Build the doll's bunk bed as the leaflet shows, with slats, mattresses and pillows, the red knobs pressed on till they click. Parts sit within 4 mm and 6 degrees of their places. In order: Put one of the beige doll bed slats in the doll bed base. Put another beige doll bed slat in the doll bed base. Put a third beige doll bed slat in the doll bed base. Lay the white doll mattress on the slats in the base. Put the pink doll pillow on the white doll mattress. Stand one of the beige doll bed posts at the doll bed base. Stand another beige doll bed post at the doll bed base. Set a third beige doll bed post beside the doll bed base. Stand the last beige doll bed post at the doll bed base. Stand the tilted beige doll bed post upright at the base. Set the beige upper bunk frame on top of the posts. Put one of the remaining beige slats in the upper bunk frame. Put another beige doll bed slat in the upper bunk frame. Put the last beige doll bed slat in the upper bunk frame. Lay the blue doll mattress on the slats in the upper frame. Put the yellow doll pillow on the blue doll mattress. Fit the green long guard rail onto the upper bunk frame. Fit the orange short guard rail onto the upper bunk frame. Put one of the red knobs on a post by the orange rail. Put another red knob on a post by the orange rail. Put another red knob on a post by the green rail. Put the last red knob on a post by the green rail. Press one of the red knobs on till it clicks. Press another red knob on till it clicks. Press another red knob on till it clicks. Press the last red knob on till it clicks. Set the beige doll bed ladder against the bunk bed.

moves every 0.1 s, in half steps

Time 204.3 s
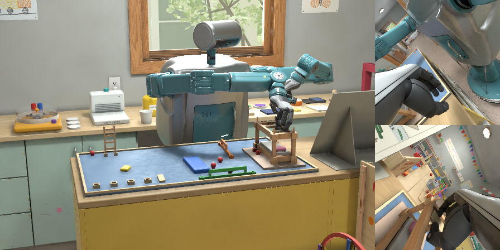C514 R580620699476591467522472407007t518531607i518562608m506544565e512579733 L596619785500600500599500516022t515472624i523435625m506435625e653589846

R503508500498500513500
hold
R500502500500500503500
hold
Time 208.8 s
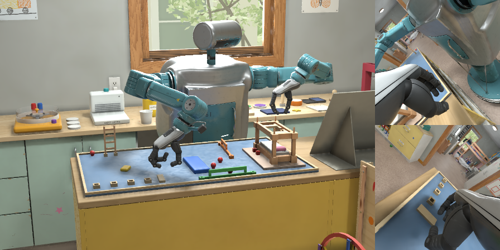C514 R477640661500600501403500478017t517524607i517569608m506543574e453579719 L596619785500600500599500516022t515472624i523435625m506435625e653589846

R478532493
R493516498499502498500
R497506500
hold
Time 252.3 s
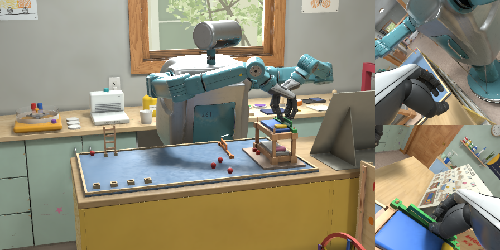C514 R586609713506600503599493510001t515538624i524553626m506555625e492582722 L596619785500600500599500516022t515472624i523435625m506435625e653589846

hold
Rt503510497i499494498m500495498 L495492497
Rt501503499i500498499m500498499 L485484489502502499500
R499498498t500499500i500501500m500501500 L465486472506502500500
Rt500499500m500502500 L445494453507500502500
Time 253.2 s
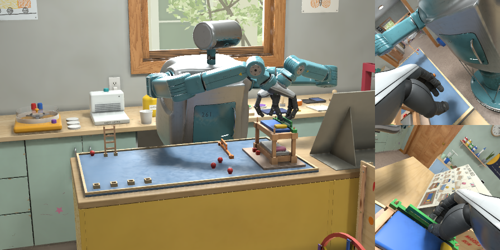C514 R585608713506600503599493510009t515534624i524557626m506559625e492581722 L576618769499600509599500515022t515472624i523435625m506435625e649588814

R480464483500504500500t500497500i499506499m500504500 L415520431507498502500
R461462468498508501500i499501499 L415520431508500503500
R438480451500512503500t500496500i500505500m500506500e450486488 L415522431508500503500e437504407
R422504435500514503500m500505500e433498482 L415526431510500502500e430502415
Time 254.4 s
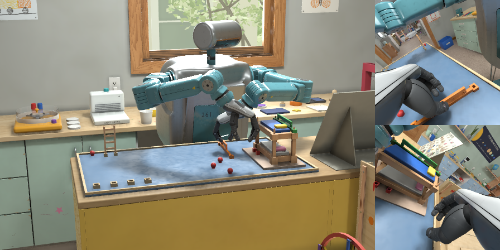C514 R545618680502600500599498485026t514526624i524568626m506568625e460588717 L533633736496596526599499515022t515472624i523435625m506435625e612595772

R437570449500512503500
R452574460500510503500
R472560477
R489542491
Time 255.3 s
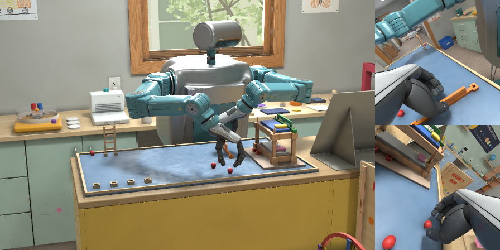C514 R532637670500600500597500476026t514526624i524568626m506568625e454596718 L533634736496597526599500515022t515472624i523435625m506435625e612595772

L500512500
L500524500
L501526502e503508503
L500518500t500497500i500502500m500502500
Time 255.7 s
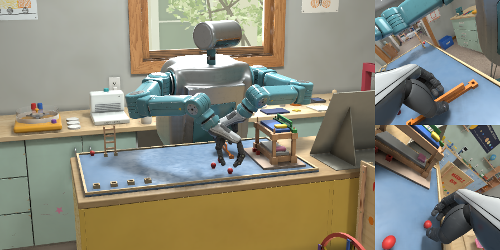C514 R532637669500600500597500476026t514526624i524568626m506568625e454596718 L534638736496597526599500516022t515472624i523435625m506435625e612597772

L500510500t500495500i500504500m500505500
L500506500t500495500
Lt500495500i500504500m500505500
Lt500496500i500504500m500505500
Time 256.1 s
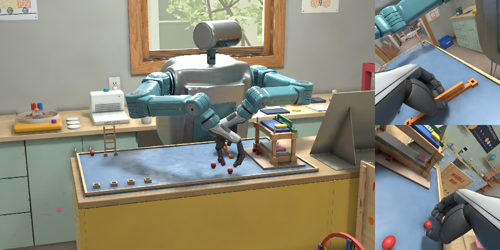C514 R532637670500600500597500476026t514526624i524568626m506568625e454596718 L534639736496597526599500515012t516466624i524439625m506440625e612597772

Lt500496500i500504500m500505500
Lt500496500i500505500m500505500
Lt500496500i500505500m500505500
Li500505500m500501500
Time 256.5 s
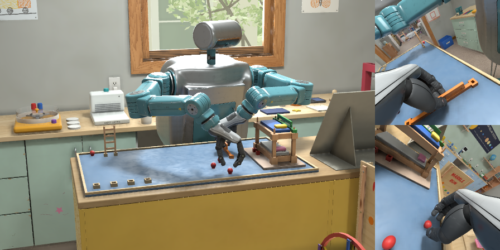C514 R532637670500600500597500476026t514526624i524568626m506568625e454596718 L534639736496597526599500515004t516463625i524444625m507444626e612597772

Lt499500500i500505500
Lt500496499i500501500m500503499
Lt500491497i499503498m499505498
L500494500t501485495i499504497m499507497
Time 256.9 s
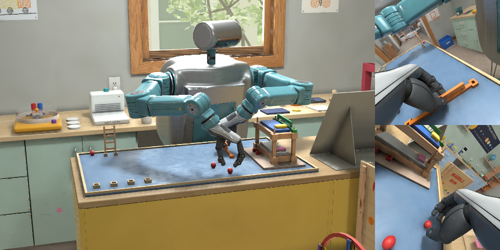C514 R532637670500600500597500476026t514526624i524568626m506568625e454596718 L534639736496597526599500516002t515463625i524445626m506445626e612597772

L500480500t501485495i499506498m499507497
L502454499500496500500i499506498
L503428497500490500500
L510410494500478500500i498507497e515444508
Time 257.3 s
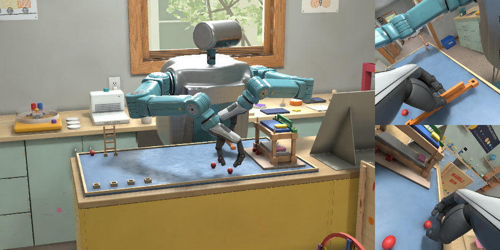C514 R532637670500600500597500476026t514526624i524568626m506568625e454596718 L534630736495597526598500519001t515462624i524445626m506445626e613593772

L515404490500464500500e525434516
L519410486500452500500e531434523
L525422483502442499500
L528436481502436499500
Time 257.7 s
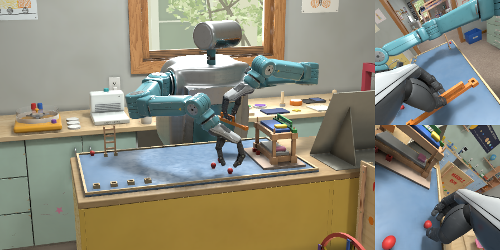C514 R532637670500600500597500476026t514526624i524568626m506568625e454596718 L538609732487597522584499555001t515462624i524445625m506446626e619579777

R500500500 L528450481502432499500
L530462479502428499500
L530470479502428499500e515434538
L528476481500428500500
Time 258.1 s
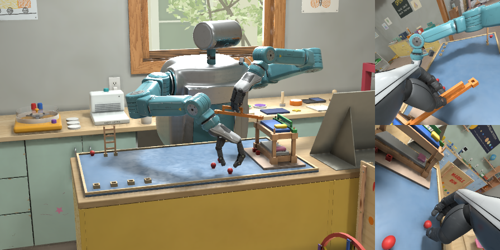C514 R532637669500600500597500476026t514526624i524568626m506568625e454596718 L544601728478597514546498589001t515462624i524445625m506446626e624567785

L528480481500428500500
L528486481503426500500
L530490479503426500500
L527492479502426499500e471452509
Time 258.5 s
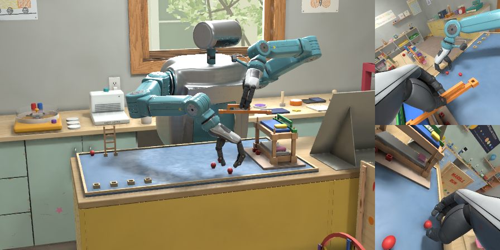C514 R532637670500600500597500476026t514526624i524568626m506568625e454596718 L550599723474596502494496600001t515462624i524445625m506446626e622556789

L525494480502426499500e462456502
L525496480500426500500e455460497
L527498479500426500500e451464493
L527498479501428502500e444472485
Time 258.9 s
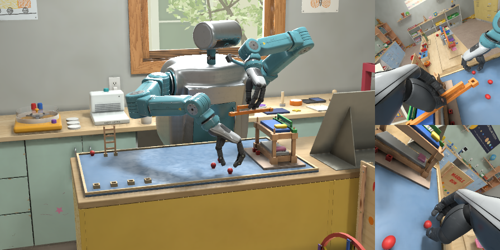C514 R532637669500600500597500476026t514526624i524568626m506568625e454596718 L555598719476596490449496586001t515462624i524445625m506446626e613547789

L525498480501428502500e443478484
L525500480503426500500
L525500480502426499500
L525502480500428500500
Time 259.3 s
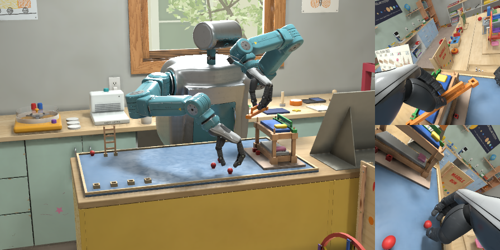C514 R532637670500600500597500476026t514526624i524568626m506568625e454596718 L562598714484596479409494542001t515462624i524445625m506446626e601544785

L524504479500428500500
L524506479500430500500e449532460
L520510480500434500500e460552455
L518516484500448500500e473554460
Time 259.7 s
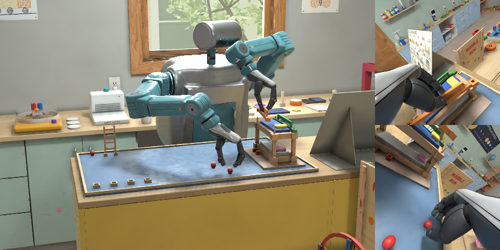C514 R532637670500600500597500476026t514526624i524568626m506568625e454596718 L567599709495596474400493493001t515462624i524445625m506446626e591551777

L512518489500466500500e481540472
L506514495500482500500e491526484
Le499510496
hold
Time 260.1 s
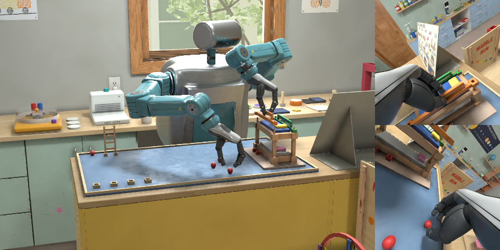C514 R532637669500600500597500476026t514526624i524568626m506568625e454596718 L568602708498596474402493481001t515462624i524445625m506446626e588557773

hold
hold
R501512502 L499502498500500494500
R501524502 L499506498504500489500e483510493
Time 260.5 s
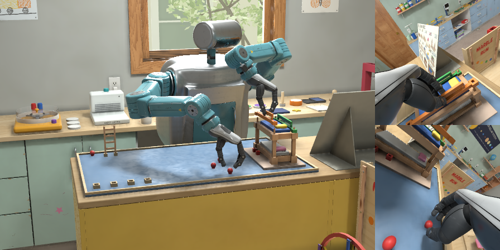C514 R532638670500600500597500476026t514526624i524568626m506568625e454596718 L568602708501597474402496482001t515462624i524445625m506446626e588557773

R500526500 L496508498506502489500
R502520499t501503500i500496500m500498500 L497508497506502489500e482518489
R500510500t501505500i500494500m500495500 L499512498503500492500e492520491
R500506500i500494500 L500518500e499514493
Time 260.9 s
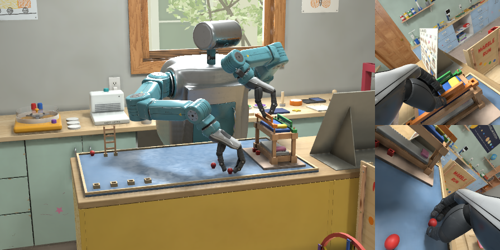C514 R532642670500600500597500476020t515530624i524564626m506565625e454598719 L568604708507597478402503482001t515462624i524445625m506446626e584560771

Rt500504500i500493499m500495500 L500520500
Rt500503500i500494499m500495500 L500520500
Rt500504500i500494500m500495500 L500520500
Rt500499500i499500500m500495500 L500516500
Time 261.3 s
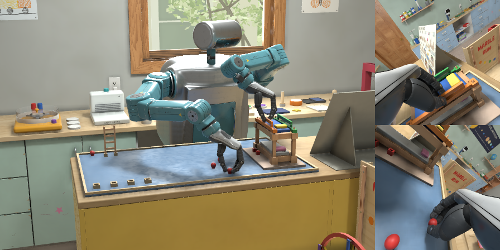C514 R532642670500600500597500476013t515531625i524559626m506559625e454598719 L568609708507597477402503482001t515462624i524445625m506446626e585562770

Ri500501500m500498500 L500510500
Rt500506499i499497499m500499499
Rt501512497i499494498m500498498
Rt501510498i499495499
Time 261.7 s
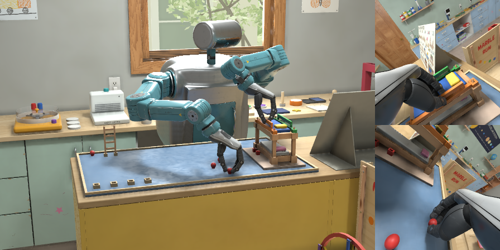C514 R532642670500600500597500476012t515532625i524559626m506559625e454598719 L568609708507597477402503482001t515462624i524445625m506446626e585563770

Rt501509497i499495498
Rm500497499 Lt501493498i499503499m500504498
Rt501508498 L500498500t500499500i500501500m500501500
Lt500501500i500499500m500499500
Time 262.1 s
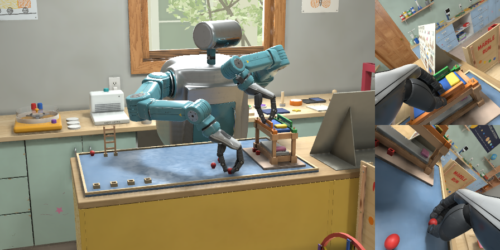C514 R532642670500600500597500476012t515533624i524559625m506559625e454598719 L568609708507597477402503482003t515463625i524445626m506445626e585563770

Lt500502500i500498500m500498500
Lt500502500i500498500m500497500
Lt500502500i500497500m500497500
Lt500506500i500494500m500493500
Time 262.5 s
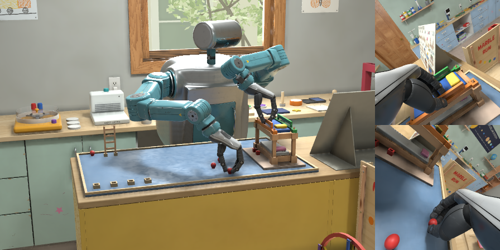C514 R532642670500600500597500476012t515533624i524559625m506559625e454598719 L568609708507597477402503482008t515465625i524442626m506442626e585563770

hold
hold
Li500498500
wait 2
Lm500500499
hold
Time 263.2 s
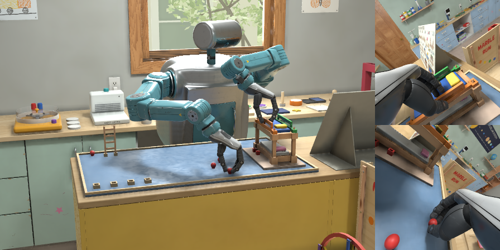C514 R532642670500600500597500476012t515533624i524559625m506559625e454598719 L568609708507597477402503482018t515470625i524437625m506437625e585563770

R501494502 L500498500
R504484502
R514466507 L501492502
R529448512500502500500 L504482502500502500500
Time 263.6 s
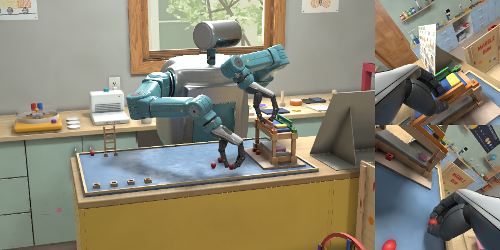C514 R534637671500600500597500476012t515533624i524559625m506559625e455597718 L568608708507597477402503482018t515470625i524437625m506437625e585562770

R544432520500504500500 L517468507503510500500
R557426525500504500500t502507498e536456495 L537452515504524502500
R565424528500504500500 L558444524507536502500t500503500i500496500m500497500e577446545
R569426530500504500500 L575448530510544502500e590442560
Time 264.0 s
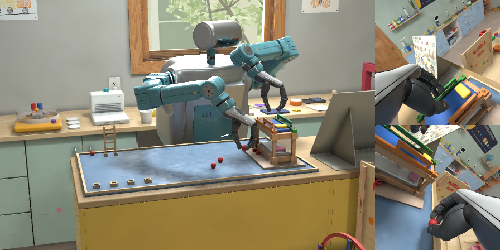C514 R546622676500600500596500473012t515532624i524559625m506559625e462588717 L577598712502598480400503502021t515471625i524435625m506435625e595555775

R570428531502504499500 L580458533511548501500i500497500e598458566
R570430531502506499500 L581466535511550501500e600476569
R570434531500506500500 L584470535511552498500
R572438533 L584474535511552498500
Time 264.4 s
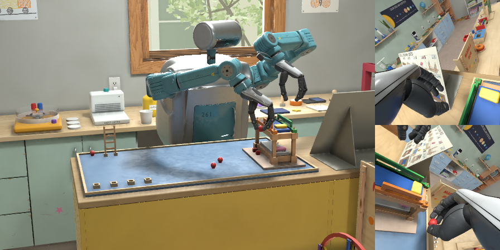C514 R561607682500600500595500470012t515532624i524559625m506559625e475580718 L594591719497599489408502539024t515473625i524433625m506434625e616549790

R566454530500504500500 L584476535510554496500
R555478523500504500500 L584480535510554496500
R539498517 L580484533510552494500
R521514508 L575492530509548492500
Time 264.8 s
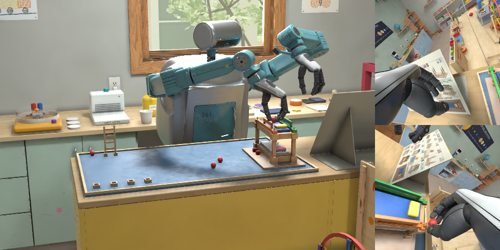C514 R572603687500600500595501468012t515532624i524559625m506559625e486576721 L612587727498600497429501571024t515473625i524433625m506434625e633553805

R507518502 L559502525506538495500
L537512515505524496500
L518512508503512497500
L505508503
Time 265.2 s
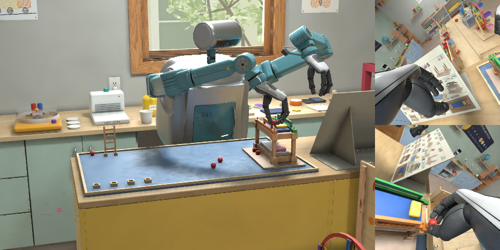C514 R572605687500600500595500468012t515532624i524559625m506559625e486577721 L619589730500600500441500581025t515473625i524433625m506434625e640558812

R500500500500502500500
hold
hold
Li500499500
Lt515494499i501490501m500494502
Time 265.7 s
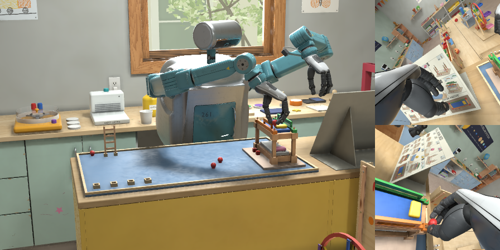C514 R572605687500600500594500467012t515532624i524559625m506559625e486577721 L619589730500600500441500581025t515473625i524433625m506434625e640558812

Lt540476491i502467499m500478505
Lt550457476i503442487m500448500
Lt537443461i502440476m498424479
Lt504441454i500457474m498437473
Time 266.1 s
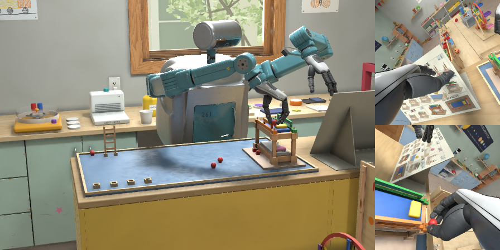C514 R572605687500600500594500467012t515532624i524559625m506559625e486577721 L619589730500600500441500581040t570426598i527372612m506370621e640558812

Lt490461469i500477481
Lt487479483i500490490m499488489
Lt494494496m500496495
Lt497498499m500498498
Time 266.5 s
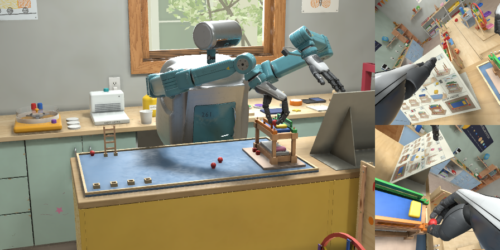C514 R572605687500600500594500467012t515532624i524559625m506559625e486577721 L619589730500600500441500581029t557396574i527357597m504348603e640558812

R500504500501500502500 Lt498500502
R499508498501498504500 Lt499500501
R500514500
R500516500
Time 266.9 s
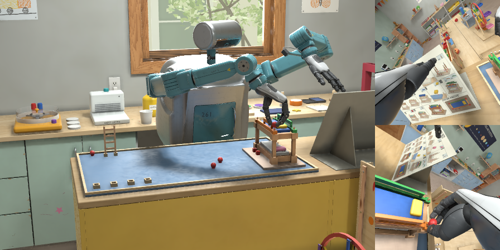C514 R572607687498600501595502468012t515532624i524559625m506559625e487577721 L619589730500600500441500581030t556396575i527357597m504347602e640558812

R500514500 Lt501500499
R500512500
R500508500 Lt499500500
hold
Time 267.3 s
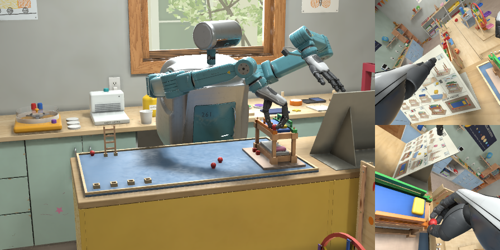C514 R572609687498600501595502468012t515532624i524559625m506559625e486579721 L619589730500600500441500581030t556396574i527357597m504347602e640558812

hold
Rt501504499i500498500m500499500
R500500500t499500500i500499500m500499500
Rt500499500i500501500m500501500
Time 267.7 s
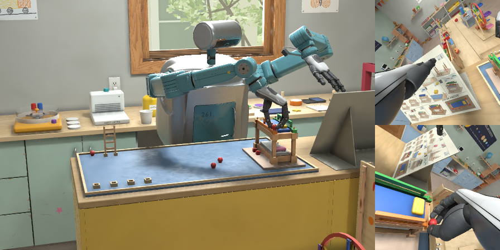C514 R572609687498600501595502468013t515531625i524559626m506559625e486579721 L619589730500600500441500581030t555396575i527357597m504347602e640558812

Rt500498500i500502500m500502500
Rt500498500i500503500m500503500
Rt500497500i500503500m500503500
Rt500496500i500505500m500506500
